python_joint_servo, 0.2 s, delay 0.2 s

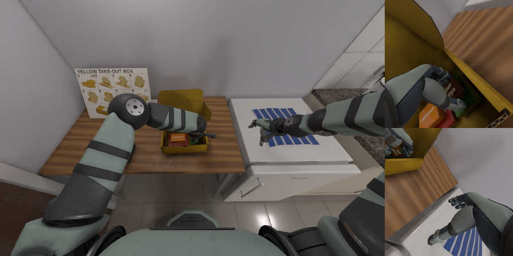R joints 156 18 -16 126 -11 6 -33, 467 -291 158, 0 0 -100, 99 17 0, 81, tips 13 -11 103, 18 88 105, 4 90 106, -11 90 103. L joints 108 -7 49 86 54 16 9, 543 -19 39, 0 0 -100, -100 -8 0, 58, tips 13 0 105, 18 -72 106, 3 -71 105, -11 -71 102. Torso joints 758. Base. Head 0 52. Camera 130 -2 634, 62 0 -79, 0 -100 0
right.servo_j([2.720, 0.320, -0.272, 2.200, -0.186, 0.102, -0.569])
right.gripper.move(0.081)
right.move_thumb(0.013, -0.011, 0.103)
right.move_index(0.018, 0.088, 0.105)
right.move_middle(0.004, 0.090, 0.106)
right.move_ring(-0.011, 0.090, 0.103)
left.servo_j([1.890, -0.130, 0.863, 1.499, 0.938, 0.273, 0.153])
left.gripper.move(0.058)
left.move_thumb(0.013, 0.000, 0.105)
left.move_index(0.018, -0.072, 0.106)
left.move_middle(0.003, -0.071, 0.105)
left.move_ring(-0.011, -0.071, 0.102)
torso.move(0.758)
base.move(0.000, 0.000, 0.000)
head.move(-0.001, 0.900)

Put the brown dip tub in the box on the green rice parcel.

right.gripper.move(0.080)
right.move_index(0.017, 0.089, 0.103)
left.servo_j([1.889, -0.130, 0.862, 1.498, 0.938, 0.272, 0.152])
left.gripper.move(0.063)
left.move_thumb(0.013, -0.002, 0.105)
left.move_index(0.017, -0.077, 0.105)
left.move_middle(0.003, -0.078, 0.105)
left.move_ring(-0.011, -0.076, 0.102)
head.move(-0.002, 0.897)
